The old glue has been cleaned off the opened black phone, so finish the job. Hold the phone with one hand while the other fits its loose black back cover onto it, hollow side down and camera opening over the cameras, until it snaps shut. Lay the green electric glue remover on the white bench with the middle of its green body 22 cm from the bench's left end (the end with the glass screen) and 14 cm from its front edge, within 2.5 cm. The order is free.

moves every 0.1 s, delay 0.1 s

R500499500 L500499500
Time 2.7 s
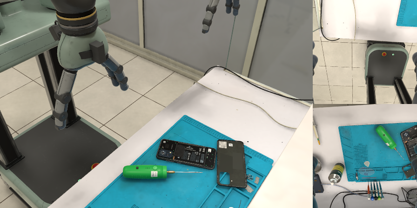C541 R471592356500600500562500578126t500425646i512574647m488574647e453538372 L545592447500600500438500422126t500575645i512426647m488426647e524539458

R500502500 L500502500
R500508500e500509500 L500508500e500509500
R500517500e500518500 L499517500e500518500
R500526500e500527500 L499526500e500527500
R500533500e500533500 L499532500e499532500
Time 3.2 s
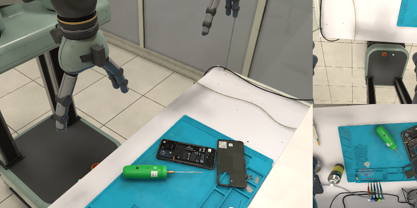C541 R471594356500600500562500578126t500425646i512574647m488574647e453541371 L545595447500600500438500422126t500575645i512426647m488426647e524541458

R500533500e499533500 L500533500e500533500
R499532500e499532500 L500532500e500532500
R499527500e499528500 L500527500e500528500
R499526500e500527500 L500526500e500527500
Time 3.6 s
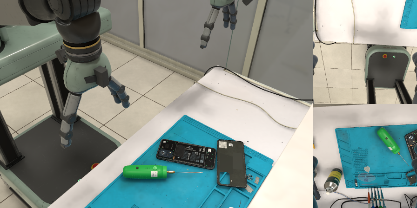C541 R471605356500600500562500578126t500425646i512574647m488574647e453551371 L545605447500600500438500422126t500575645i512426647m488426647e524551458

R500522500e500524500 L500523500e500524500
R500516501e500518500 L500516500e500518500
hold
hold
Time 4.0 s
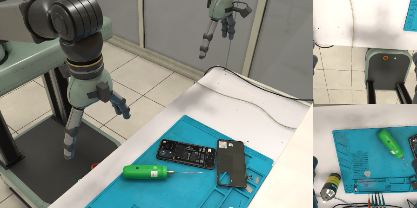C541 R471612356500600500562500578126t500425646i512574647m488574647e453558371 L545613447500600500438500422126t500575645i512426647m488426647e524559458

R500500500
hold
hold
R490500487t500506500i500493500m500493500 L488503482500496500500t500494500i500507500m500507500
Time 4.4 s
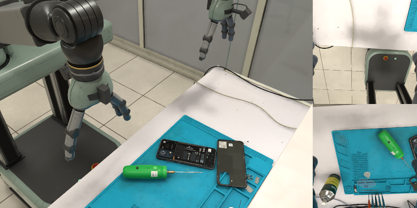C541 R471613356500600500562500578126t500425646i512574647m488574647e453559372 L545614447500600500438500422126t500575645i512426647m488426647e524560458

R479500474t500512500i500488500m500488500 L477505464500492500500t500488500i500512500m500512500
R471500464t500511500i500489500m500489500 L468507449500488500500t500489500i500511500m500511500
R468500460t500509499i500490499m500490499 L465508443500487500500t500490500i500511500m500511500
R467499459t500507500i500489500m500489500 L464509441500486500500t500493500i500511500m500511500
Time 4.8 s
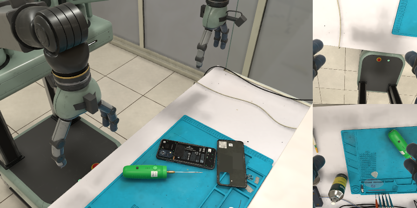C541 R465613348500600500562500578108t500437646i512561647m488561647e449560366 L539615436500600500445500417108t500563646i512438647m488438647e519561451

R468499460t500506500i500496500m500496500 L464509441500486500500t500494500i500511500m500511500
R476499471t500506500i500495500m500495500 L464510441500486500500t500495500i500511500m500511500
Rt500499500 L464511441499486500500t500494500i500511500m500511500
Rt500510501i500487500m500487500 L464513442499487500500t500493500i500511500m500511500
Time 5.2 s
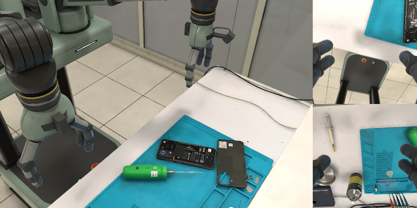C541 R456613337500600500562500578092t500444646i512554647m488554647e441559356 L527619417500600501458501409087t500556646i512451647m488451647e510564435

Rt500502500i500499500m500499500 L464515443499487500500t500492500i500510500m500510500
Rt500508500i500495500m500495500 L465519444500487500500t500491500i500505500m500505500
Rt500498499i500505500m500505500 L465521444500487500500t500491500i500504500m500504500
L465523444499487500500t500491500
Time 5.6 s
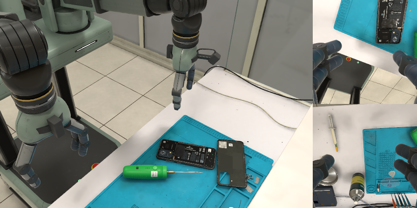C541 R455613336500600500562500578081t500450646i512548647m488548647e440559355 L516624399500600501472501404068t500546646i512461647m488461647e501568419

L466524444499487500500t500499499i500504499m500504499
L466525445499487500500t500489498i500512498m500512498
L466525445499487500500t500496500i500502500m500502500
L466525445499487500500t500498500i500497500m500497500
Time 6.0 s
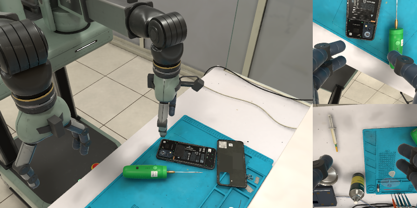C541 R455613336500600500562500578088t500447646i512552647m488552647e440559355 L505632381500600500486501401051t500537645i512469646m488469646e492574404

L467524448500488501500i500494501m500494501
L476517462500491501500
Lt500501500
L494503492499498500500i500499500m500499500
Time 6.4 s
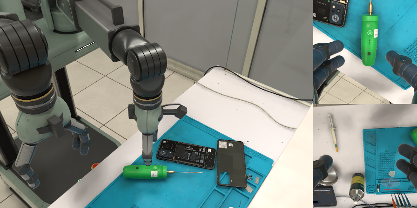C541 R455613336500600500562500578088t500447646i512552647m488552647e440559355 L496639366500600501498501400057t500538645i512464647m488464647e485580389

hold
hold
hold
R500499500
hold
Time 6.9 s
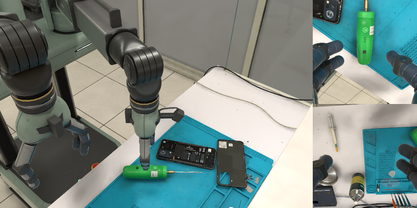C541 R455613336500600500562500578088t500447646i512552647m488552647e440559355 L495639365500600500499500400058t500538645i512463647m488463647e483581387

hold
R500498500 L501498501
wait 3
L497515501500498500500
L495532501500496500500
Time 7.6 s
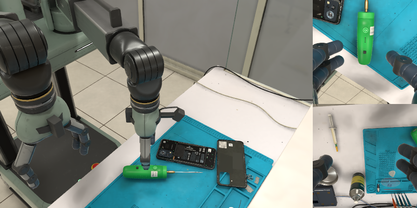C541 R455613336500600500562500578088t500447646i512552647m488552647e440559355 L495639365500600500499500400058t500538645i512463647m488463647e484581387

L494543501
L495544501500497500500
L496537500
L498530500
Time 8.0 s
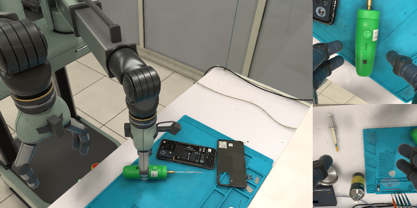C541 R455613336500600500562500578088t500447646i512552647m488552647e440559355 L494652365500600500503500400058t500538645i512463647m488463647e482590388

L499519500
hold
hold
hold
